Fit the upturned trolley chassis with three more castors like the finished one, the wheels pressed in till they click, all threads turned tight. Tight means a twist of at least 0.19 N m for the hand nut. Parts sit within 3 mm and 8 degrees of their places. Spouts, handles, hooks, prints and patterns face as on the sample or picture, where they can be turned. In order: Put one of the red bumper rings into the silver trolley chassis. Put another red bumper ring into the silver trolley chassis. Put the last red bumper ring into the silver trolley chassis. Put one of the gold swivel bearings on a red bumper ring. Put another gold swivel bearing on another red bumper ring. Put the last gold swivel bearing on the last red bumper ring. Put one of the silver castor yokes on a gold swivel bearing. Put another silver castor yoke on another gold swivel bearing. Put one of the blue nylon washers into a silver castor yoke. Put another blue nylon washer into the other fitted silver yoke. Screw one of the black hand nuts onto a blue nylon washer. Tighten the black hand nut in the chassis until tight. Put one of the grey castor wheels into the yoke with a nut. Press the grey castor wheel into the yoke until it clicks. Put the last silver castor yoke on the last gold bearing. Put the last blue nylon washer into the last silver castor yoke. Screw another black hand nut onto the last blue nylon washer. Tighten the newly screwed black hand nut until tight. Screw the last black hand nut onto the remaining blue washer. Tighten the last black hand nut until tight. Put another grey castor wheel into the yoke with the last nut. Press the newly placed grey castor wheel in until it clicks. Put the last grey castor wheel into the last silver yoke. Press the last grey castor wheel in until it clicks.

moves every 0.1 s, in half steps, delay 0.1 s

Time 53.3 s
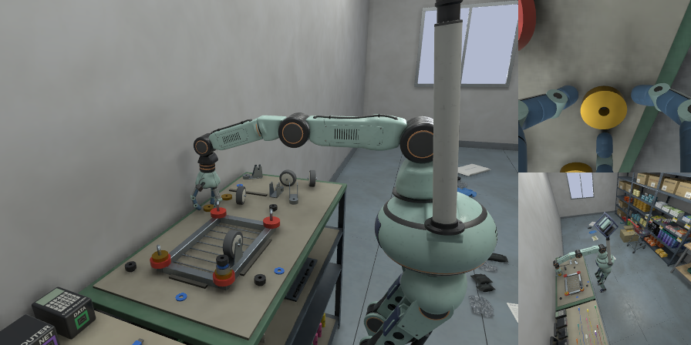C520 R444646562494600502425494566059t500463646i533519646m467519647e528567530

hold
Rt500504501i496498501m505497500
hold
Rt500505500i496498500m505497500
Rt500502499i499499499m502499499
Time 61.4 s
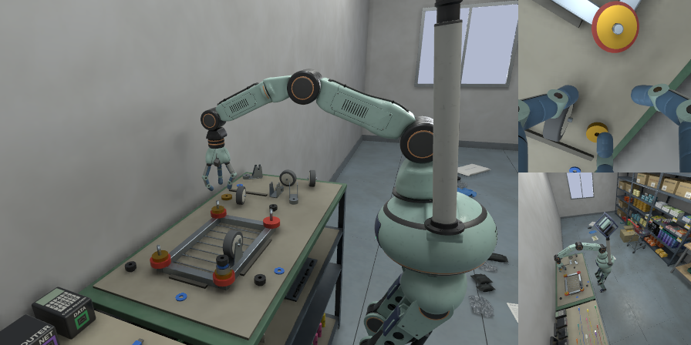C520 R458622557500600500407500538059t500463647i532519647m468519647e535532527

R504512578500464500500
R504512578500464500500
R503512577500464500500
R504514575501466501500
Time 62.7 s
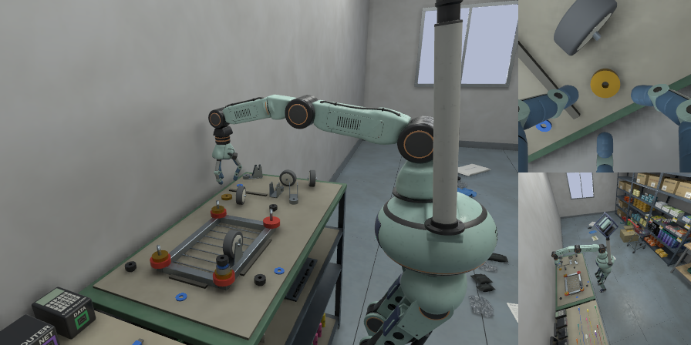C520 R460626586500600500400500493059t500463647i532519647m468519647e535555543

hold
hold
hold
hold
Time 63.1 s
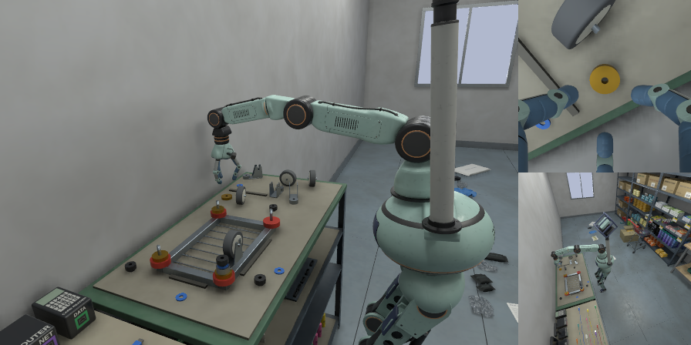C520 R459627587500600500400500493059t500463647i532519647m468519647e534555544

hold
hold
hold
R500516500
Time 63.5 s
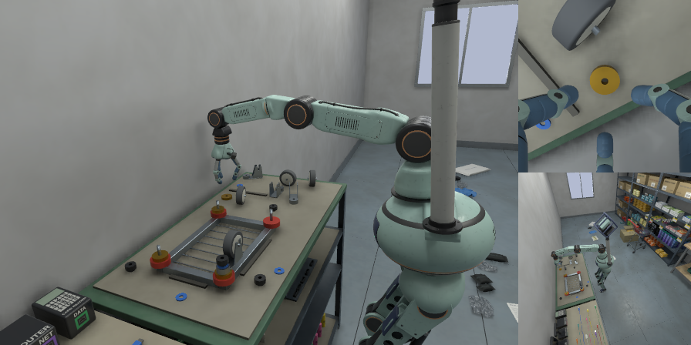C520 R459627587500600500400500493059t500463647i532519647m468519647e534555544

R500534500
R500550500
R500554500
R500556500
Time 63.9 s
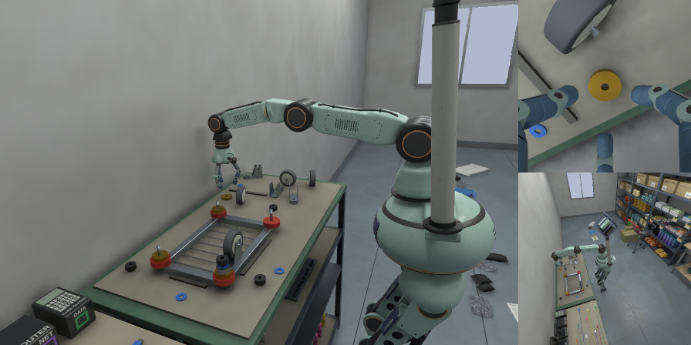C520 R459633587500600500400500493059t500463647i532519647m468519647e534559544

R500554500
R500542500
R500528500
R500516500501500501500
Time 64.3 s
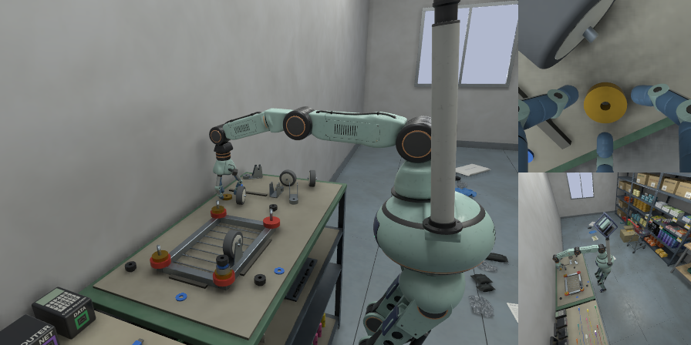C520 R459644587500600500400500493059t500463647i532519647m468519647e533565545

R499510501
hold
hold
Rt500506500i495497500m505497500
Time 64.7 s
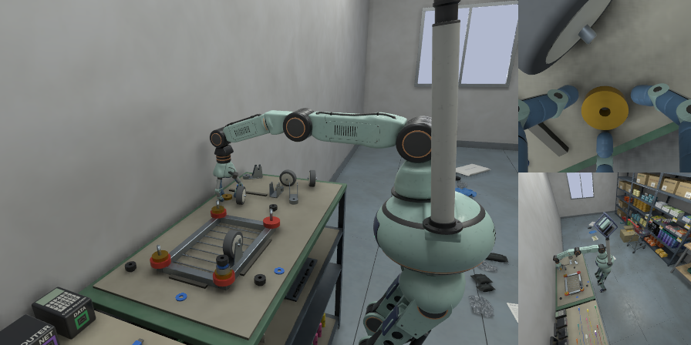C520 R459646587499600500400499493058t500463647i532519647m468519646e533566545

Rt500512500i490494500m510494500
Rt500512500m510494500
Rt500505500i491495500m504497500
Rt500498500i498499500m500500499
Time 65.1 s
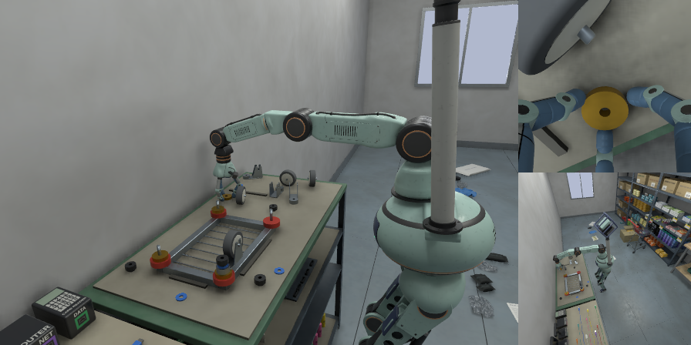C520 R459646587499600500400499493043t500472647i527516647m475515647e533566545

R500504500t500505498i495497498m505496498
Rt500510497i490494496m511494496
Rt500513496i487492495m514492495
Rt500511496
Ri487492495
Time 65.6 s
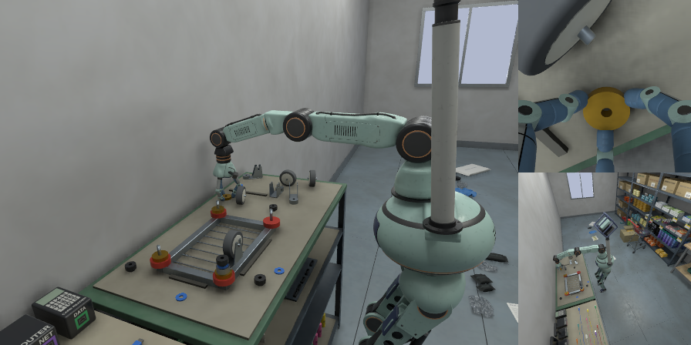C520 R459646587499600500400499493040t500474647i526515647m477514646e533566545

hold
hold
R501480499
R504456496
R509426486
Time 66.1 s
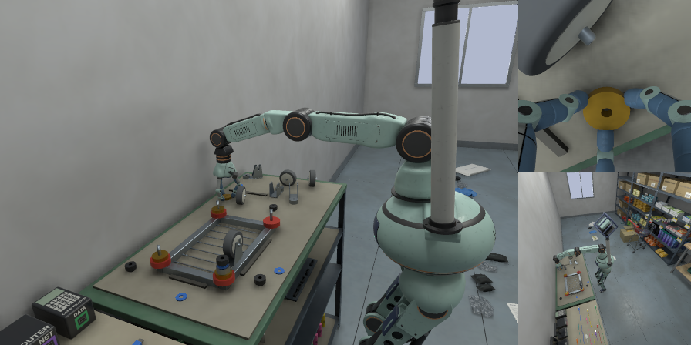C520 R459645587499600500400499493040t500474646i526515647m477514646e533565545

R517410474
R529412454
R541428438
R549450427
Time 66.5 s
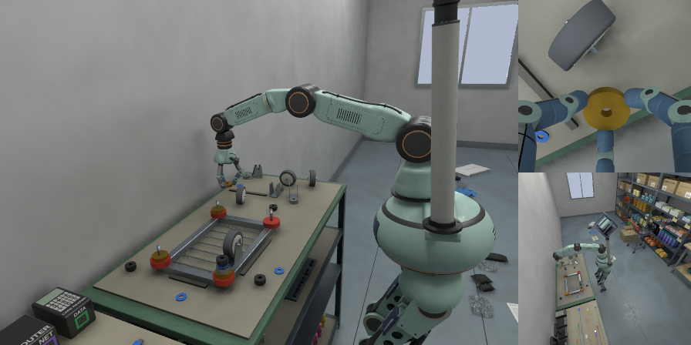C520 R462628581499600500400499493040t500474646i526515647m477514646e536541541

R555470419i486493495m511491495
R556478413
R557480412
R557482412
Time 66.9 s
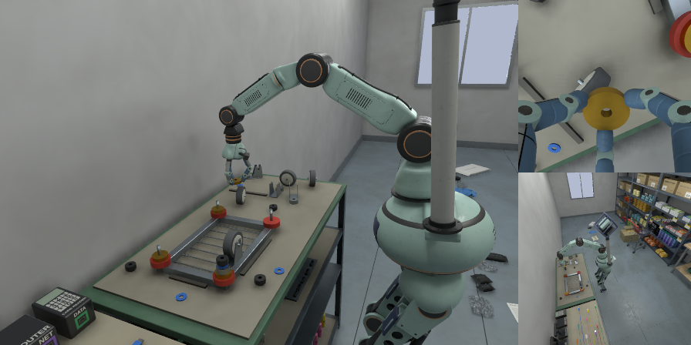C520 R473620564499600501400499493040t500474647i525515647m476514646e544518531

R558482413
R558480413
R557482414
R556482413
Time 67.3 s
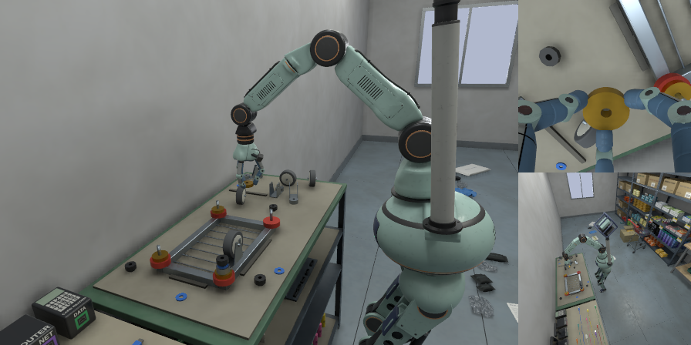C520 R485616545499600501400499493040t500473647i525515647m476514646e553504521

R554482414
R556480416
R553482418
R544486432
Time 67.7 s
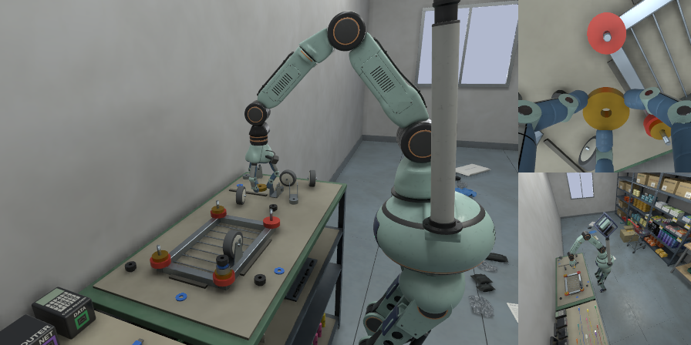C520 R497612526499600501400499493040t500473647i525515647m476514646e563494512

R532490452
R516494477
hold
R500498500499498499500
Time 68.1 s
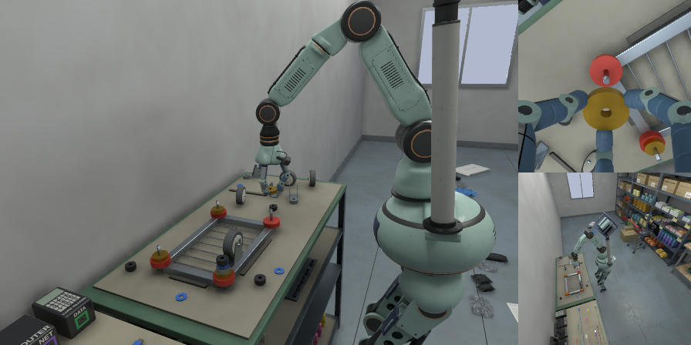C520 R505610515499600501400499493040t500473647i525515647m476514646e569489507

hold
R500500500499500499500i488492495m513492495
hold
R500502500
